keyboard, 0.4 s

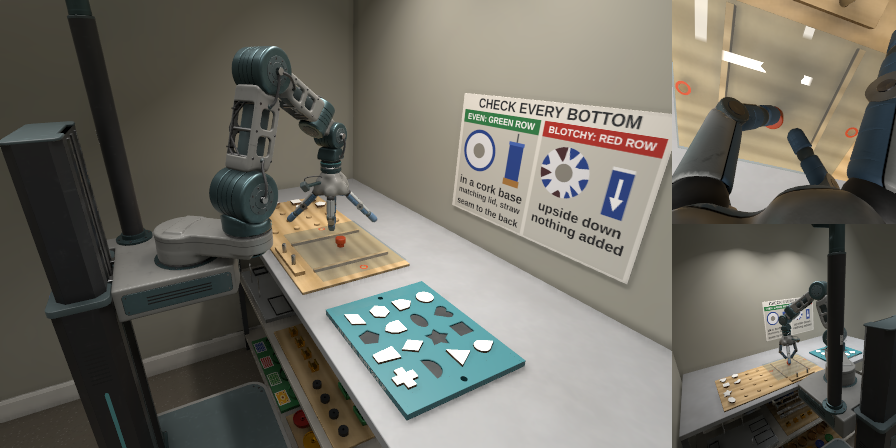R -18 458 1067, 0 100 -1, 5 1 100, 19, tips 0 -19 157, 124 0 138, 0 19 157, -124 0 138. Base. Camera 558, -1 40 92, 100 1 0

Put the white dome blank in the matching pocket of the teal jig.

> a49 f3 w131 e11
